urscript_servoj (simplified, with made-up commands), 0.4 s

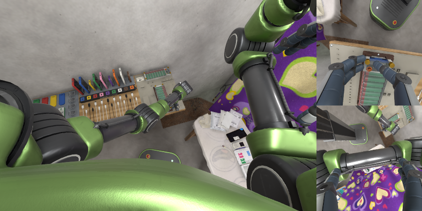R joints -3 76 130 -2 114 2, 270 -208 1622, 0 0 -100, 100 0 0, 126, tips 0 -75 146, 12 74 147, -12 74 147. L joints -34 30 44 -18 -110 -28, 493 -16 910, 0 0 -100, -48 88 0, 17, tips 0 17 145, 12 -16 146, -12 -19 147. Torso joints 832. Base. Head 10 66. Camera 93 8 1814, 40 7 -91, 17 -99 0
right: servoj([-0.0561, 1.3325, 2.2632, -0.0393, 1.9912, 0.0271])
right: rq_move(0)
right: set_thumb([0.000, -0.075, 0.146])
right: set_index([0.012, 0.074, 0.147])
right: set_middle([-0.012, 0.074, 0.147])
left: servoj([-0.5891, 0.5155, 0.7734, -0.3196, -1.9129, -0.4867])
left: rq_move(220)
left: set_thumb([0.000, 0.017, 0.145])
left: set_index([0.012, -0.016, 0.146])
left: set_middle([-0.012, -0.019, 0.147])
set_torso([0.832])
set_base([0.000, 0.000, 0.0000])
set_head([0.1696, 1.1490])

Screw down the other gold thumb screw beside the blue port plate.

right: servoj([-0.0557, 1.3338, 2.2645, -0.0391, 1.9886, 0.0268])
left: servoj([-0.4891, 0.5621, 0.6745, 0.1652, -1.9142, 0.2384])
left: rq_move(223)
left: set_middle([-0.012, -0.016, 0.147])
set_base([0.000, 0.000, 0.0002])
set_head([0.1679, 1.1474])
